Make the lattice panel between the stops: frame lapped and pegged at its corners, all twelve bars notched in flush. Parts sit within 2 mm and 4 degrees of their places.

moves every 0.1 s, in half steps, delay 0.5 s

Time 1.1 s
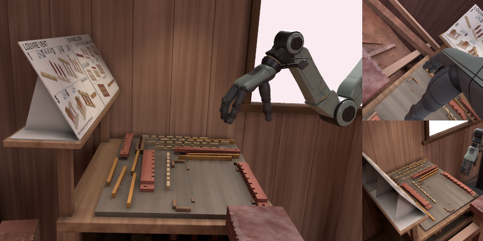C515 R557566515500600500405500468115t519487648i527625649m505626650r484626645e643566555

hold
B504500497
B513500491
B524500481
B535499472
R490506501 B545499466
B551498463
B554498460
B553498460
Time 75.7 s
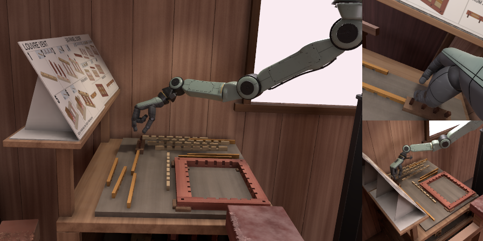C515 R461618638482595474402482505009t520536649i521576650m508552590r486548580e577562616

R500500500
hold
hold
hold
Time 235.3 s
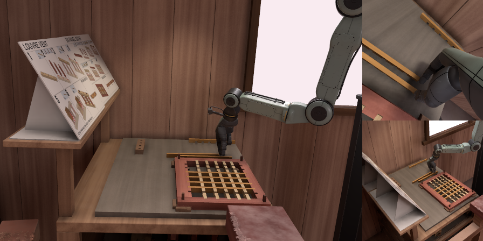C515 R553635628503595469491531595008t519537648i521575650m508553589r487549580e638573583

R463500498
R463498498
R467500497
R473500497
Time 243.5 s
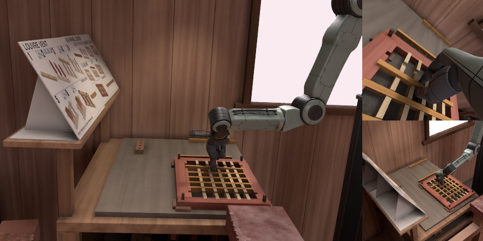C515 R541635583507600502507498600000t519543649i521571650m508553585r487549576e622570570

Rt500499500i500502500
Rt500497500i499503500
Rt500496500m500500501
Rm500500502r500500502
Rm500500502
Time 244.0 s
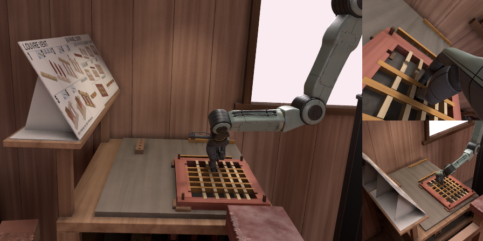C515 R540637583507600502507498600002t519542649i521572650m508553585r487549576e622570570

R500494500m500500502r500500503
R500472500m500500502
R501452508t501498499i500501500
R504460541502500499500
R508480578503500501500m499500501
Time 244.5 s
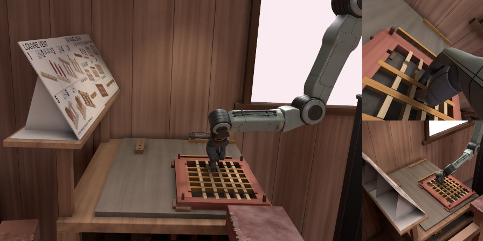C515 R541637583507600502507498600007t519538649i521574650m508553587r487549578e622570570

R510496596503500501500
R512500600503500501500
R511500598505498502500
R512500600
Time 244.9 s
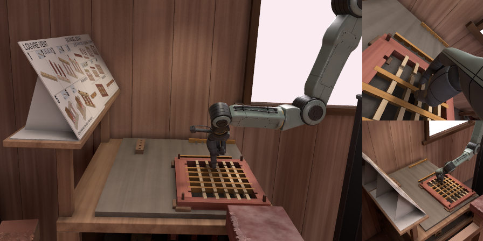C515 R540630585507600502507498600008t519537649i521575650m508553589r487549580e622570571

R512500600505500502500
R511500598506500504500
R510502600
R510500600505498502500
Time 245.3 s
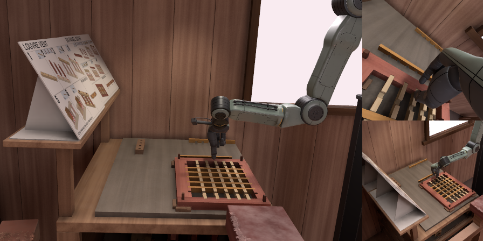C515 R542629606506600503507496600009t520536648i521575650m508553590r487549580e626571576

R511500598505498502500
R511500598505498502500
R512500600505500502500
R510500600505500502500
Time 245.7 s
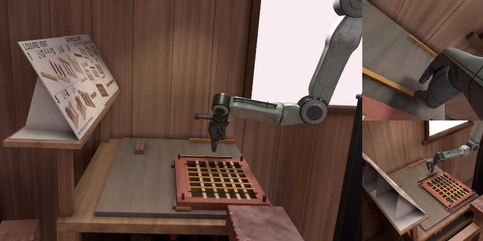C515 R544629628504600506506494600009t520536648i521575650m508553590r487549580e629572580

R509500599506498504500
R511502598
R510506596503500503500
R508510590505500502500
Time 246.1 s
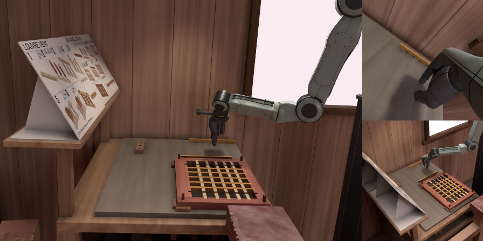C515 R547629653503600508505492600009t520536648i521575650m508553590r487549580e628571586

R505516568
R504520541
R502514516
hold
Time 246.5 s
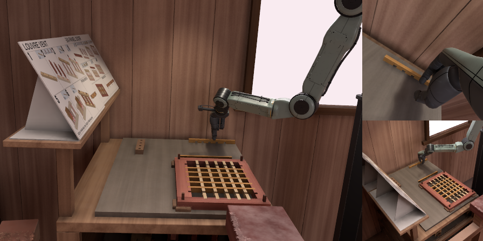C515 R548629672501600510505490599009t520536648i521575650m508553590r487549580e626570591

hold
R500500500501498502500
hold
hold
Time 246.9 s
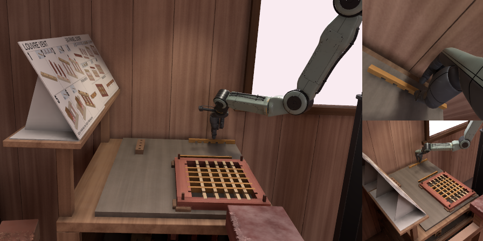C515 R550633685500599511505489599009t520536648i521575650m508553590r487549580e622568598

R500514500
R499528498
R500528500
R500522500
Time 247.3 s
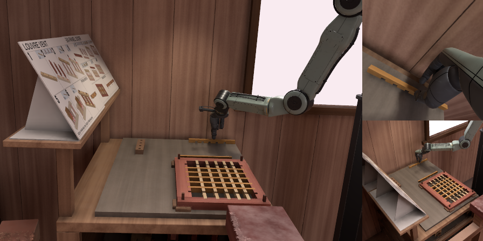C515 R550633685500599512504489599009t520536648i521575650m508553590r487549580e622568598

hold
hold
R500500500
Rt500502500i500498500
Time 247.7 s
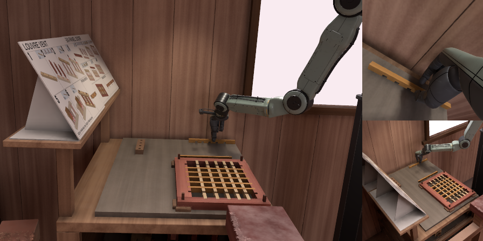C515 R549637685500599512504488599009t520536648i521575650m508553590r487549580e621568599

R500500500t500503500i500496500
hold
Rt500503500i501496500
Ri501496500
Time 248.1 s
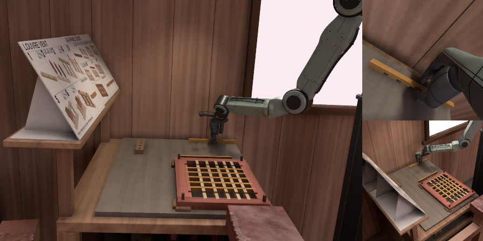C515 R550639685499599512504488599009t520536648i521575650m508553590r487549580e621567599

Rt499503500i500496500
Ri500496500
Rt500499500i500499500
Rt500501500i500498499m500500498r500500499
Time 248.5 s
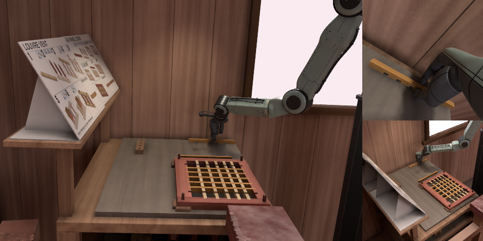C515 R550639685499599512504488599005t520539648i521572650m507553590r487549580e621567599

Rt501501500m501500497r500500497
R501488496500498500500t500503500m501500497
R498466488500494500500i500498500m500499497r500500497
R497458473500486500500
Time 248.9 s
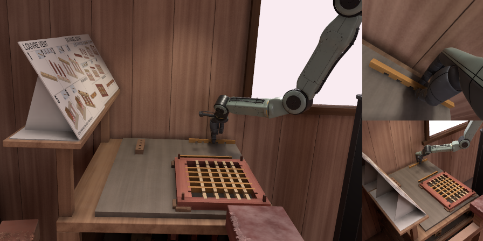C515 R550639685499599512504488599001t519541648i522568650m507553590r487549580e621567599

R499466454500474500500
R498478441500466500500t501503499i501497499
R498488439500464500500
R498496439500464500500
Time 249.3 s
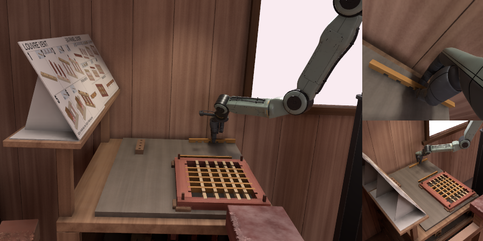C515 R549635684499599512502488599001t519541649i522568650m508553586r487549577e623568597

R498500439500464500500
R498500439498464501500
R498500439498464501500
R498500439500464500500
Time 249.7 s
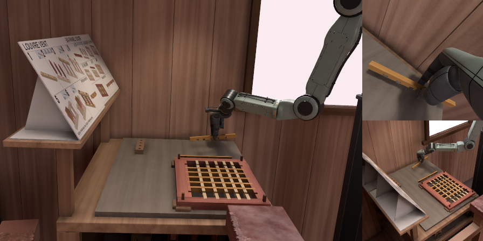C515 R549630674497599512482488598000t519541649i522568650m508552585r487549576e630571591

R496500440498466501500
R496500440498466501500
R496500440498464501500
R498500439498464501500
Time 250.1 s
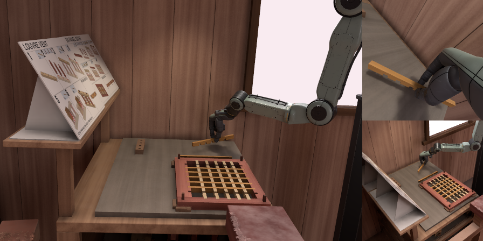C515 R549629660494599510456488589000t520541649i522568650m508552585r487549576e641574584

R498500441498464501500
R498500439498464501500
R496500440498464501500
R496500440498464501500
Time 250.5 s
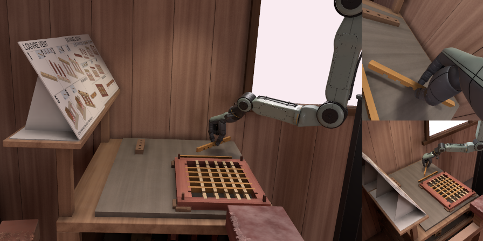C515 R548629645492599508431488571000t520541649i522568650m508552585r487549576e650574577

R496500440498464501500
R498500439498464501500
R496500440498464501500
R496500440498464501500
